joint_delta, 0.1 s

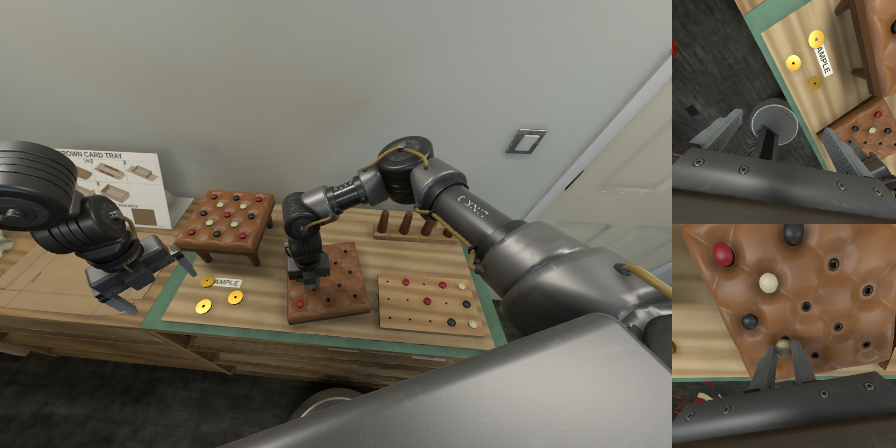R joints 83 4 -112 91 -67 -8 6, 462 -41 100, 0 0 -100, -15 -99 0, 22. L joints 112 40 -117 125 -70 7 21, 440 271 284, 0 0 -100, 48 -88 0, 110. Torso joints 902. Base. Head -16 49. Camera 125 -21 746, 63 -18 -75, -27 -96 0

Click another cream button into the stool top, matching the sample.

R493500496496505495496478 L500500500500500500500500 B500500500
